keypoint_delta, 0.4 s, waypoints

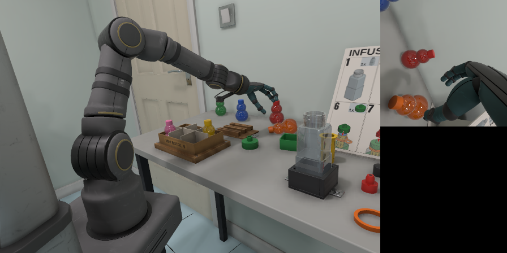R 245 207 812, 55 82 -15, 69 -35 63, 60, tips 12 3 104, 18 75 106, 3 76 105. Base. Camera 314, -4 29 95, 99 13 0

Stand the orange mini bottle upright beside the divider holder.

R499544508528470467474522506t500500500i500499500m500500500 B500500500
